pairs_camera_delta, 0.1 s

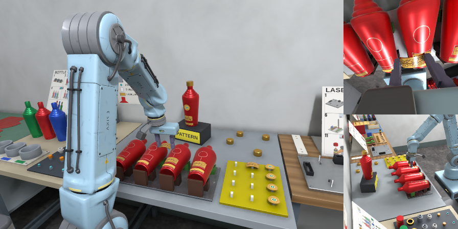R -44 112 787, 11 91 39, 93 4 -36, 45. Base. Camera 500, -8 -94 -34

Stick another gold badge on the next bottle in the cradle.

position x=-51 y=+1 z=+10 rotation rx=+0.4 ry=+0.1 rz=-0.3 grip=-9
